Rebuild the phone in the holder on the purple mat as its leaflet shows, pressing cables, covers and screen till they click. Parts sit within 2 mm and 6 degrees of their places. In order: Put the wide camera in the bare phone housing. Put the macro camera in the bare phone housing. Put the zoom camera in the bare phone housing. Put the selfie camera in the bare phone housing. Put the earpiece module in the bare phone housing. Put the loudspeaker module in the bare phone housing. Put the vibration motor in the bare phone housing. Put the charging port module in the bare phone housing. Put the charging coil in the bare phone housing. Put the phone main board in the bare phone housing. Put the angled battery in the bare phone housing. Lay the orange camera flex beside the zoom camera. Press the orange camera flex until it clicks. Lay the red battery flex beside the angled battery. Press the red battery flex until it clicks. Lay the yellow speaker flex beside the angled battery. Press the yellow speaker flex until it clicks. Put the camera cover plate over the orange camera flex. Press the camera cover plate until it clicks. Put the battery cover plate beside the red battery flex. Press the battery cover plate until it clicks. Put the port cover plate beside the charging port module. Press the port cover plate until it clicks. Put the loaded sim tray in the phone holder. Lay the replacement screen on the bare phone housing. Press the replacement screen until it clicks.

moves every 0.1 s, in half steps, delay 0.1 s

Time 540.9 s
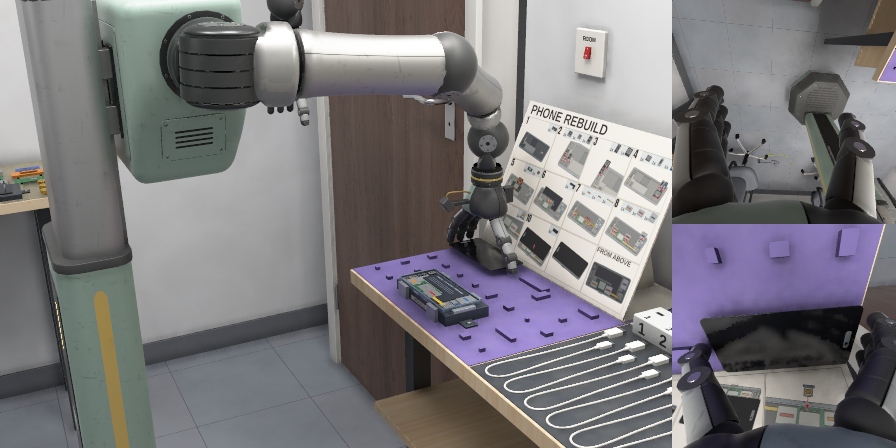C520 R569654632499600502461498592126t500407634i523590636m500591635r477591635e541550570 L476593699500600500539500408126t500576645i523426647m500426647r477426647e408511723

Rt500511508i500495504m500489508r500489508
Rt500503502i500498501m500501500r500501500
Rt500508504i500496502m500500499r500500499
Rt500513505i500492503m500496500r500497500
Rt500514506i500490504m500493502r500494502
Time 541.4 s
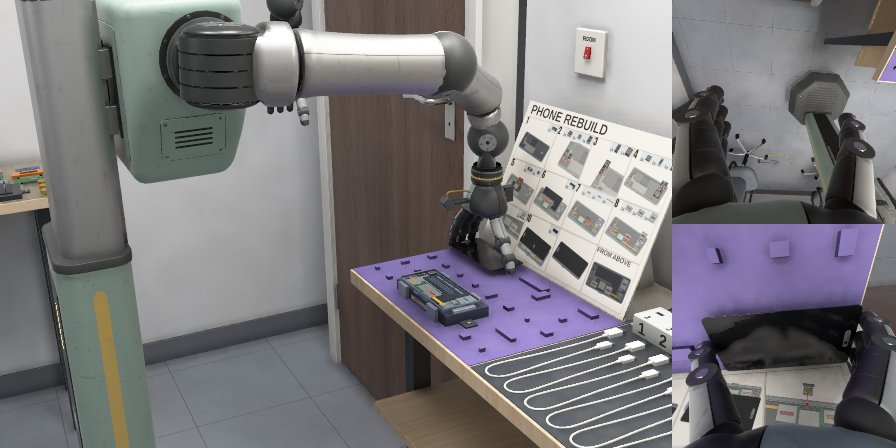C520 R569654632499600502461498592126t500412638i523585640m500586640r477586640e541550570 L475593699500600500539500408126t500576645i523426647m500426647r477426647e408511723

Rt500515507i500489505m500492504r500492504
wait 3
R497500497
R493500496
R490500493
R488500492
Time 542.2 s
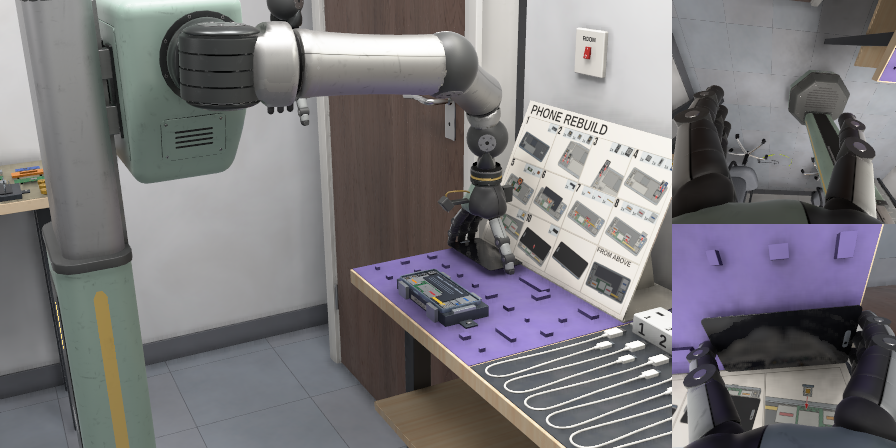C520 R568654632499600502461498592126t500413638i523584640m500584640r477584640e542550569 L476593699500600500539500408126t500576645i523426647m500426647r477426647e408511723

R488500492
R488500492
R490500493
hold
hold
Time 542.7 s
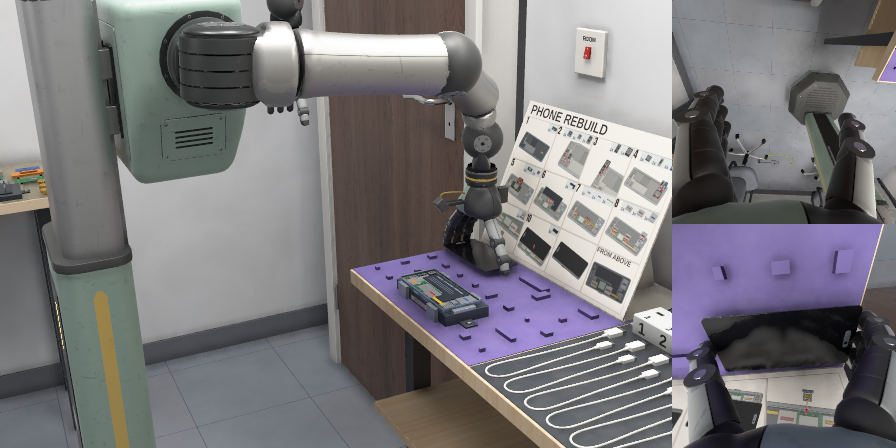C520 R566654631499600502461498592126t500413638i523584640m500584640r477584640e543550567 L476593699500600500539500408126t500576645i523426647m500426647r477426647e408511723

hold
Rt500507504i500495503m500497502r500497502
Rt500501500i500500501m500500501r500500501
Rt500499500i500500499m500500499r500500499
Rt500499499i500500499m500500499r500500499
Rt500499499i500501499m500501499r500501499
Ri500502499m500502499r500502499
Rt500498498i500502498m500503498r500503498
Rm500502499r500501499
R500496497i500502498m500501499r500501499
R500490497i500503498m500501499r500501499
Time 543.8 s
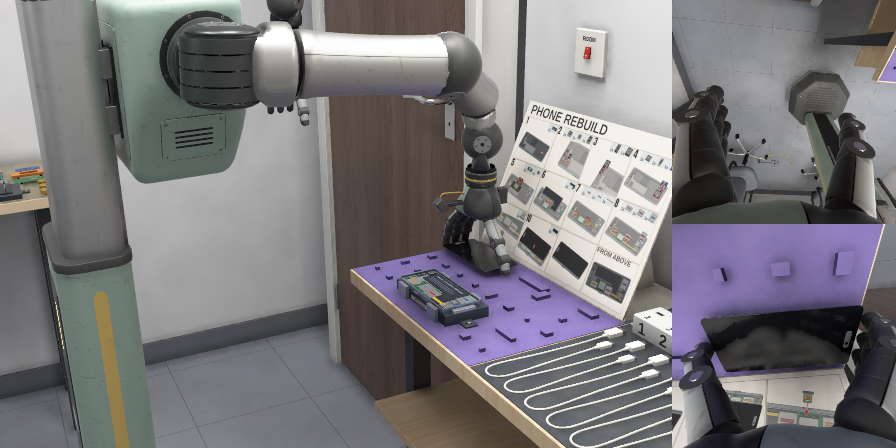C520 R566654631499600502461498592126t500410635i523588638m500588637r477588637e543550567 L476593699500600500539500408126t500576645i523426647m500426647r477426647e408511723

R499484499m500501499r500502499
R499478499t500499500
R498480496
Rm500501500
hold
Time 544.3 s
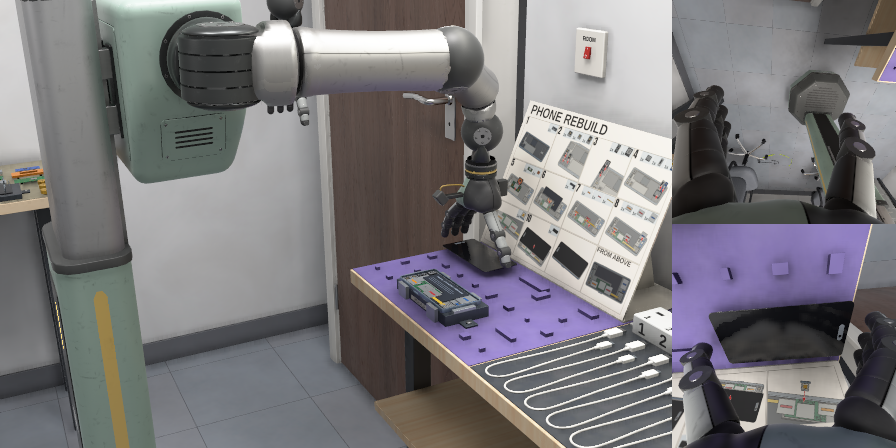C520 R566650631499600502461498592126t500408634i523590636m500589637r477590636e543548566 L476593699500600500539500408126t500576645i523426647m500426647r477426647e408511723

hold
R499498499
R497494497500498500500t500504503i500497502m500495503r500496502
R494490495500494500500t500508505i500493505m500492505r500493505
R491488495500488500500t500511507i500490507m500489507r500490507
R491486495500480500500t500512507i500489507m500489507r500490507
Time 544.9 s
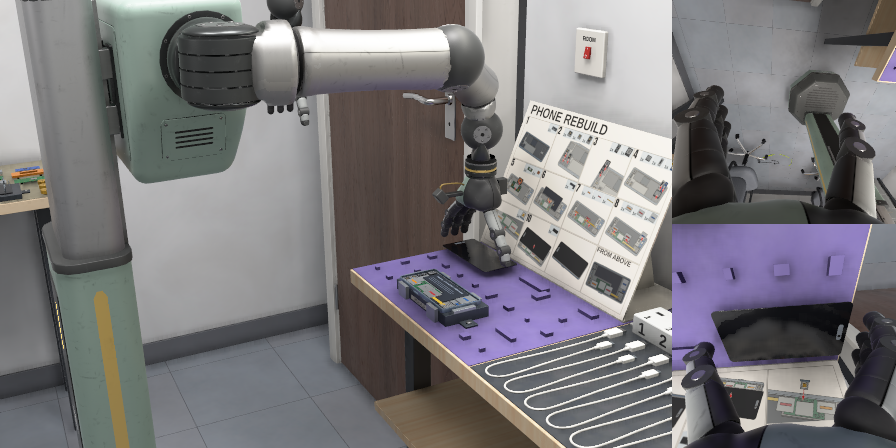C520 R566649631499600502459498591126t500411637i523587638m500586639r477587638e543547566 L476593699500600500539500408126t500576645i523426647m500426647r477426647e408511723

R494486495500472500500t500510506i500489506m500489505r500489506
R493486496500466500500t500510504i500489504m500489503r500488504
R493488496500460500500t500508502i500490502m500490501r500488502e499478507
R493488496500454500500t500507501i500490501m500491501r500490501
R496488496501452499500i500491500m500491500r500491500
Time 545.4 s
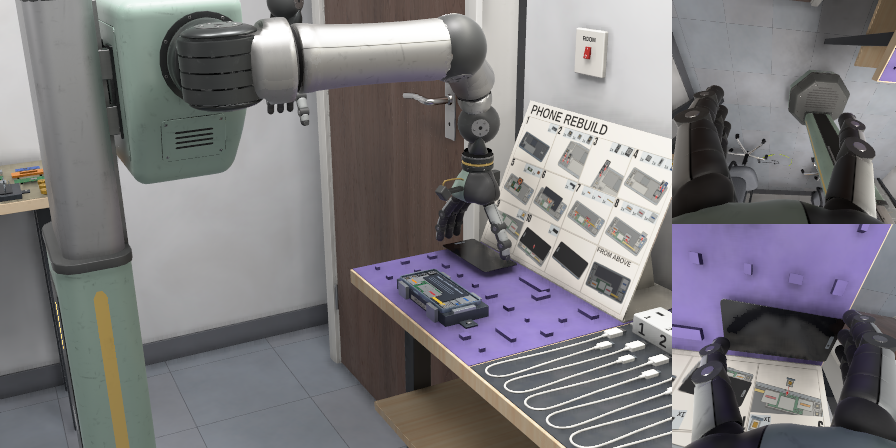C520 R564646630498600501435498576125t500426644i523570646m500569646r477569647e544543565 L476593699500600500539500408126t500576645i523426647m500426647r477426647e408512723

R496488496501448499500t500504500i500490500m500490500r500491500
R497494494500446500500t500506500i500490500m500489500r500490500
R497494497500446500500t500509500i500490500m500489500r500490500
R499496499500446500500t500510500i500495500m500494500r500496500
R499496499500446500500t500511500i500495500m500495500r500496500
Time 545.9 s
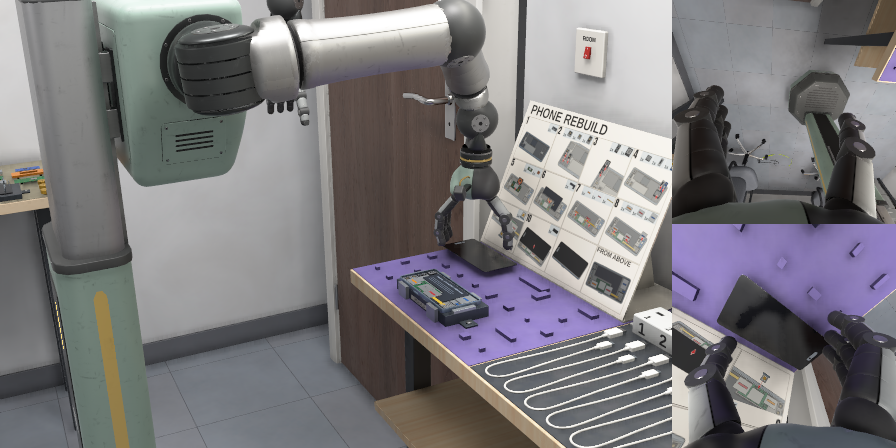C520 R563644630498600501407498536101t500435645i523555647m500554646r477554647e543537566 L476593699500600500539500408126t500576645i523426647m500426647r477426647e408512723

R501498499500448500500t500510500i500495500r500496500
R501500499500450500500t500506500i500499500m500499500r500500499
R503502500500454500500t500508501i500494500m500493500r500494500
R503504500501458501500t500499500i500499500m500499500r500499500
R503504500501464499500t500501499i500499500r500499500
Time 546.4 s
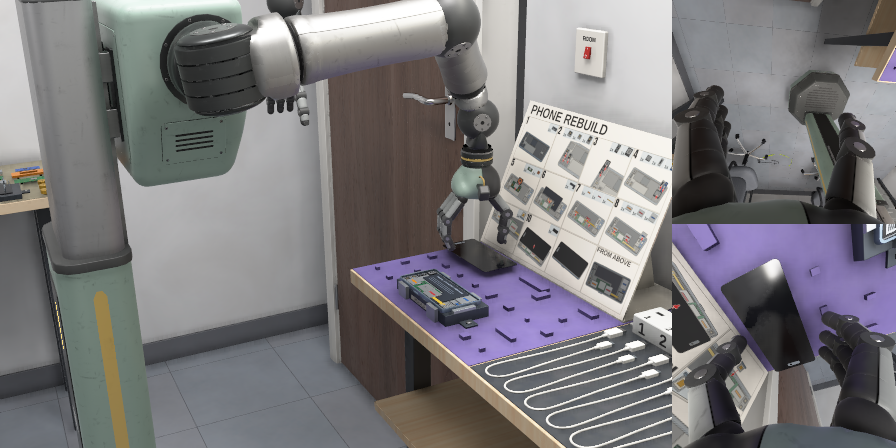C520 R564644630497600500401497488084t500447645i523549647m500548646r477550646e542535569 L476593699500600500539500408126t500576645i523426647m500426647r477426647e408512723

R506506500501470499500t500504499i500498500m500500501r500498500e499512507
R506508500500476500500t500519499i500491500m500492500r500491500
R506510500500484500500t500502500i500501500m500501500r500501500
R503506500500492500500r500503500
hold
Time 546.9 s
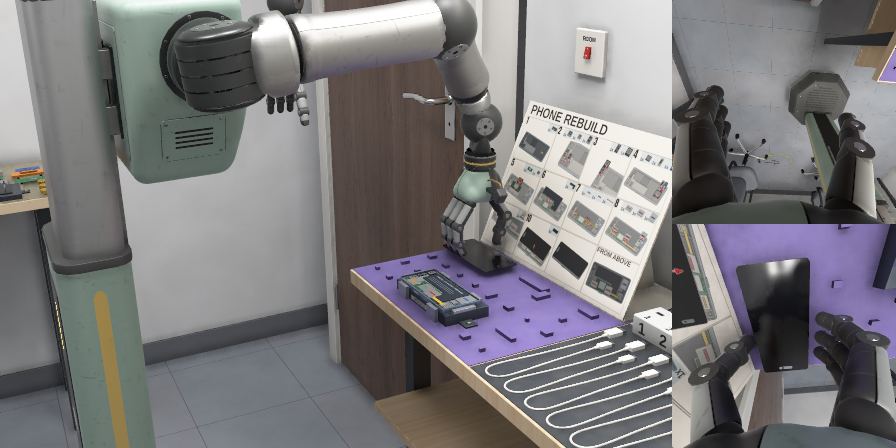C520 R565647631498600499408498462069t500456645i523543647m500544647r477544647e541536571 L476593699500600500539500408126t500576645i523426647m500426647r477426647e408511723

hold
hold
hold
R498512496
R498524496e502530504
R497524497e502532504
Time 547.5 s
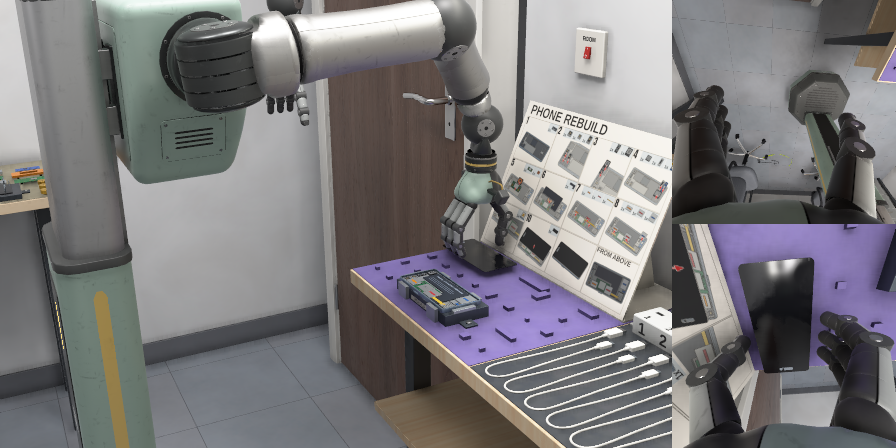C520 R565648631498600499408497461080t500450645i523548647m500548647r477548647e541537571 L475593699500600500539500408126t500576645i523426647m500426647r477426647e408511723

R498516496501500499500e501520501
R497508497
hold
hold
hold
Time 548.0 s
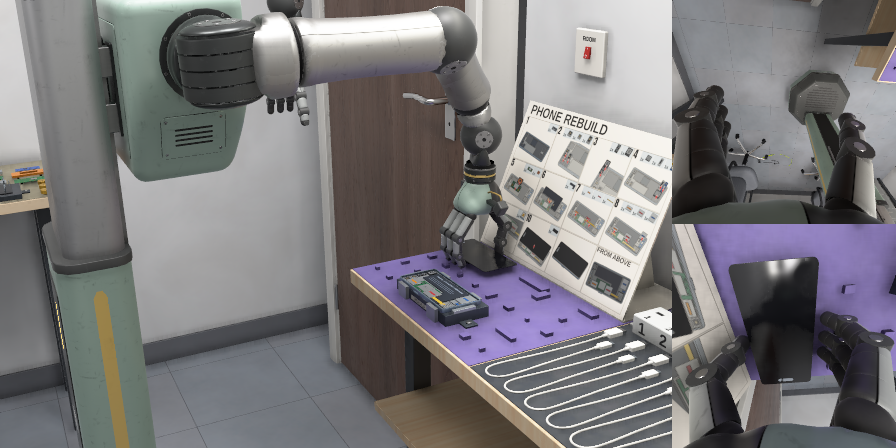C520 R565652630498600500408498461080t500450645i523548647m500548647r477548647e541541571 L476593699500600500539500408126t500576645i523426647m500426647r477426647e408511723

hold
hold
R500496497
hold
hold
R498498496
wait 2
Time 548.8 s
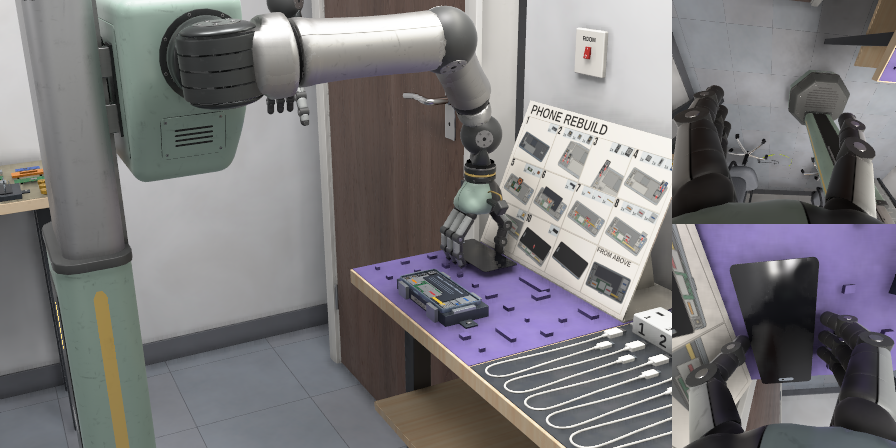C520 R565652630498600500408498461080t500450645i523548647m500548647r477548647e541541571 L476593699500600500539500408126t500576645i523426647m500426647r477426647e408511723

Rt500505500i500496500m500496500r500496500
Rt500506500i500495500m500495500r500495500
Ri500495500m500495500r500495500
Ri500495500m500495500r500495500
Rt500498500i500499500m500499500r500499500
Rt500502500i500499500m500499500r500499500
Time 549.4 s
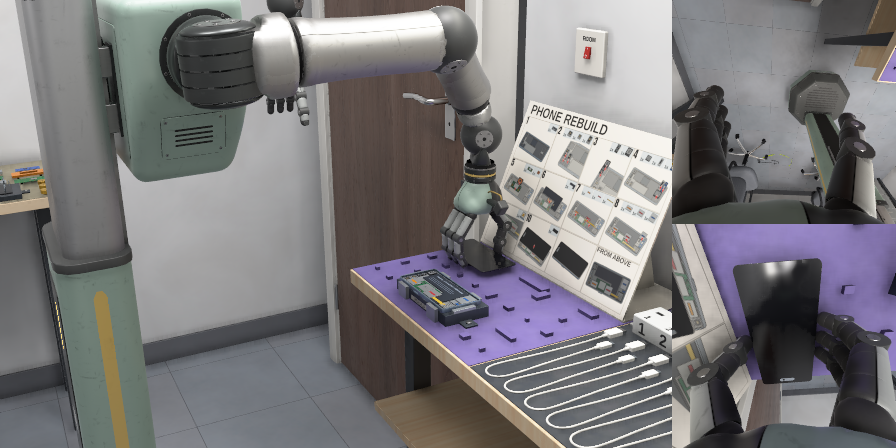C520 R565652630498600500408498461073t500454645i523544647m500544647r477544647e541541571 L476593699500600500539500408126t500576645i523426647m500426647r477426647e408511723

Rt500505500i500499500m500499500r500499500
hold
R500496497t500506500i500497500m500497500r500497500
R499492499
R499488499i500496500m500496500
R500484497
R498482496r500497500
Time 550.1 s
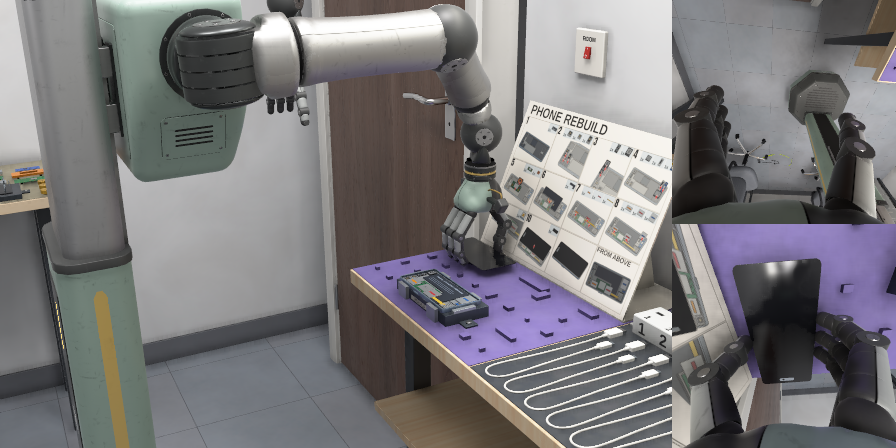C520 R565651631498600500408498461072t500454645i523544647m500543647r477543647e541540570 L476593699500600500539500408126t500576645i523426647m500426647r477426647e408511723

R497482497
R499484499
hold
hold
hold
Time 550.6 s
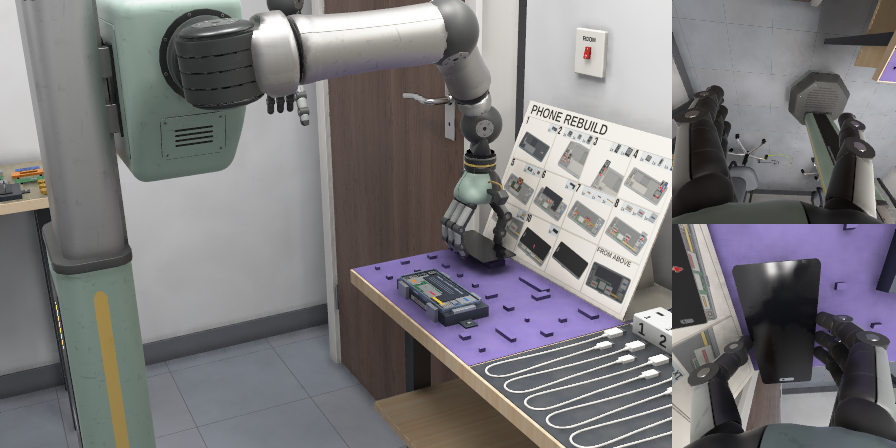C520 R565647631498600500408498461072t500454645i523543647m500543647r477543647e542538570 L476593699500600500539500408126t500576645i523426647m500426647r477426647e408511723

R490486482
R481476465
R473476447
R465484435
R464490430
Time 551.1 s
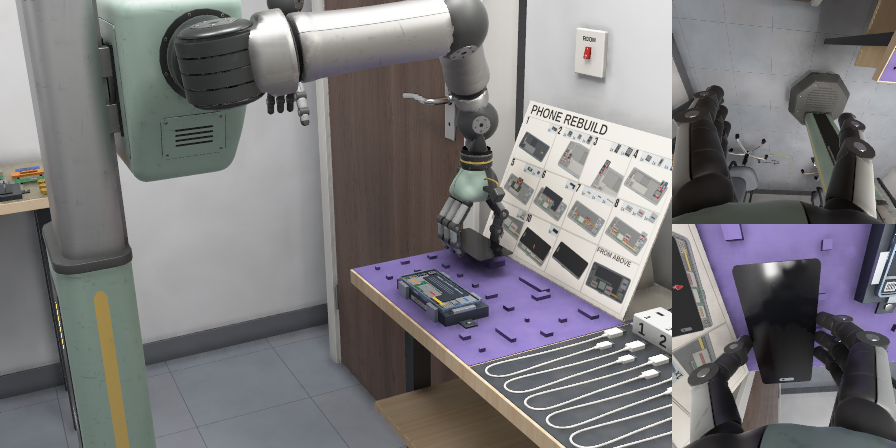C520 R562644624498600500408498461072t500454645i523543647m500543647r477543647e545534562 L476593699500600500539500408126t500576645i523426647m500426647r477426647e408511723

R463492432
R463494432
R463496432
R463500432e504490443
R464502433e501490449
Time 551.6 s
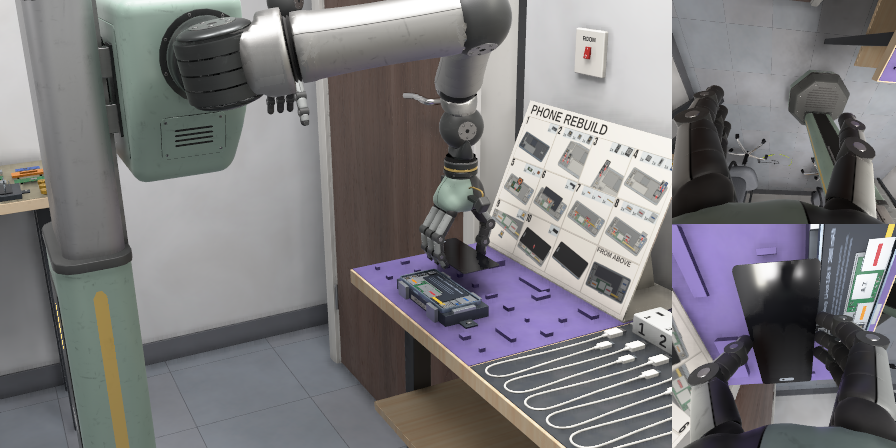C520 R552642606498600500408499461072t500454645i523543647m500543647r477543647e549530542 L476593699500600500539500408126t500576645i523426647m500426647r477426647e408511723

R465502435
R468504440
R473508450
R477508457500498503500
R484510471
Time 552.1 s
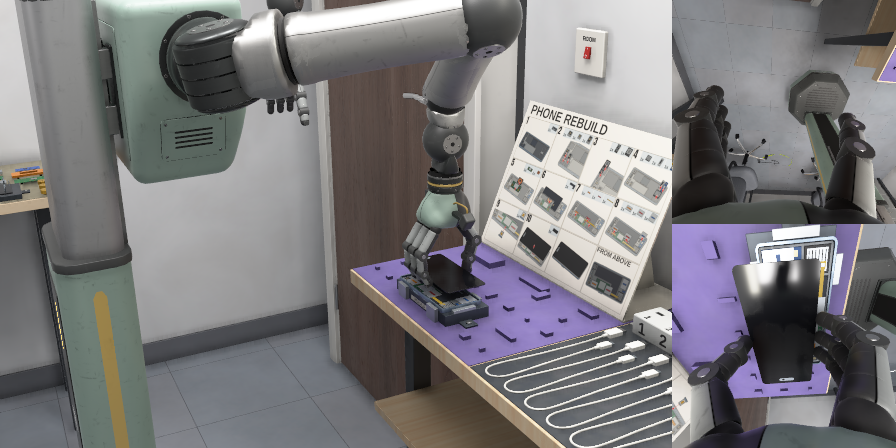C520 R543643589498600500408498461072t500454645i523543647m500543647r477543647e549529528 L476593699500600500539500408126t500576645i523426647m500426647r477426647e408511723

R490512482
hold
R498502496
hold
hold
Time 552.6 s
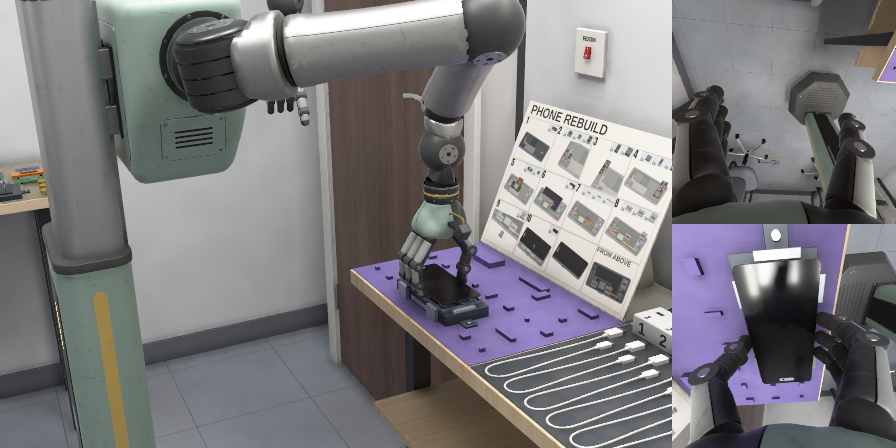C520 R541646585497600500408497460072t500454645i523543647m500543647r477543647e549531525 L476593699500600500539500408126t500576645i523426647m500426647r477426647e408511723

R499500499
R499504499
R499506499
R497506497499502499500e503512497
hold
R500500497501500499500
